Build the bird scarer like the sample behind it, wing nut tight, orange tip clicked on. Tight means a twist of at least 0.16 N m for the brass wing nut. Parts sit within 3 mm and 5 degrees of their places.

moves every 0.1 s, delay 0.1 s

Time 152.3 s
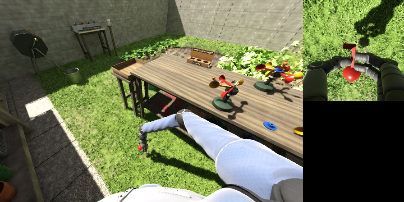C544 R478804365500600500519500402005t500484658i515512660m485512660e556642350

R500479500e498481499
R500478500e498481499
R500477499e499480499
R500477500e499479499
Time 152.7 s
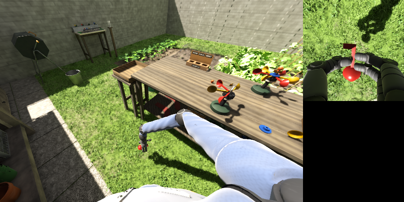C544 R478804365500600500519500402005t500484658i515512660m485512660e556642350

R499479500e497481499
R499479499e498481499
R500478499e499481499
R501478500e498480499
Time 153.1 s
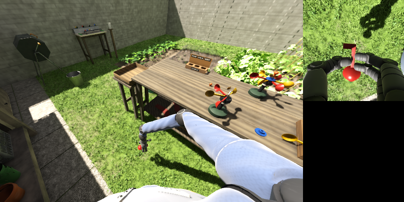C544 R478804365500600500519500402005t500484658i515512660m485512660e556642349

R500478500e498479499
R499478500e498480499
R500477500e499480500
R500478499e499480499
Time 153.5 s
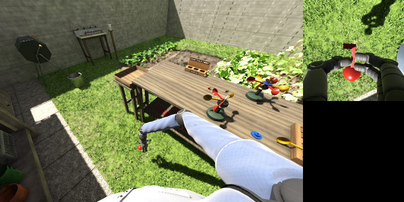C544 R478804365500600500519500402005t500484658i515512660m485512660e556642349

R500478500e498480499
R500481499e497482498
R500484500e495484497
R500489499e496490497
